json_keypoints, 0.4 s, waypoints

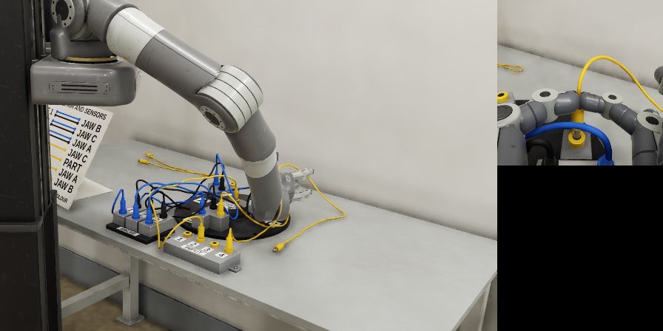R 541 276 103, 22 97 -11, 98 -22 -2, 0, tips 0 -13 159, 30 94 177, 0 8 161, -30 95 176. Base. Camera 249 -1306 636, 13 95 -30, 99 -11 6
{"arm": {"points": [514.7, 159.6, 115.8, 531.1, 278.3, 103.3, 550.6, 273.9, 103.0], "thumb": [0.0, -12.5, 158.6], "index": [30.3, 93.9, 176.8], "middle": [0.0, 7.7, 161.1], "ring": [-30.3, 94.7, 176.2]}, "base": [0.0, 0.0, 0.000]}

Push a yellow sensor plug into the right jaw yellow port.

{"arm": {"points": [513.6, 145.6, 111.4, 529.5, 264.3, 99.3, 549.0, 260.0, 99.0], "thumb": [0.0, 5.0, 146.0], "index": [30.3, 93.7, 176.6], "middle": [0.0, -20.2, 139.2], "ring": [-30.3, 94.6, 176.2]}}
